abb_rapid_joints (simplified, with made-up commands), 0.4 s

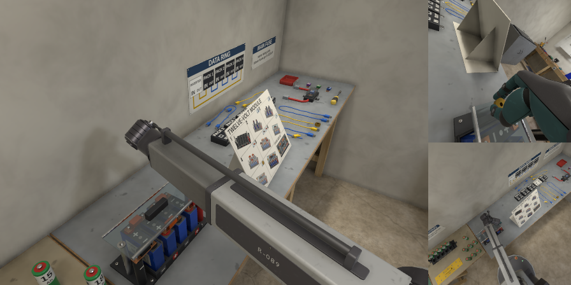R joints 13 90 201 -33 -109 118, 643 -247 152, 0 -1 -100, -73 -69 1, 15, tips 18 33 121, 23 59 122, 7 69 123, -8 29 65, -17 31 56. Torso joints 698. Base. Camera 177 283 762, 46 -70 -55, -83 -55 0
MoveAbsJ [13.3,90.3,200.9,-33.0,-109.3,117.8], v10, fine, tool0;
g_MoveTo 15.5;
Set_thumb [18.2,33.3,120.6];
Set_index [23.2,59.1,122.2];
Set_middle [6.7,68.5,123.3];
Set_ring [-7.9,28.6,64.6];
Set_little [-16.8,31.3,56.4];
Set_torso [697.6];
Set_base [0.0,0.0,0.0];

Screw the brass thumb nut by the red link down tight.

MoveAbsJ [13.5,90.3,203.8,-31.8,-110.9,119.6], v30, fine, tool0;
g_MoveTo 1.4;
Set_thumb [18.9,54.3,111.3];
Set_index [21.6,48.2,118.5];
Set_middle [6.2,56.4,119.4];
Set_ring [-7.9,29.6,64.9];
Set_little [-15.9,31.1,59.9];
Set_base [-0.2,0.1,0.0];
